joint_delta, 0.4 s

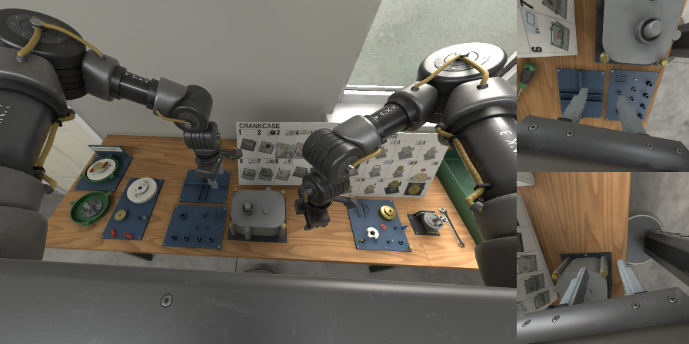R joints 94 12 -115 135 -70 -14 108, 333 -129 188, 0 0 -100, -98 -18 0, 51. L joints 100 20 -122 112 -60 -2 -100, 461 165 188, 0 0 -100, -99 16 0, 51. Torso joints 869. Base. Head 3 56. Camera 121 4 745, 56 3 -83, 5 -100 0

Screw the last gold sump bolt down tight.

R510525501518498506492500 L510521498511496506489500 B500500500 E500500
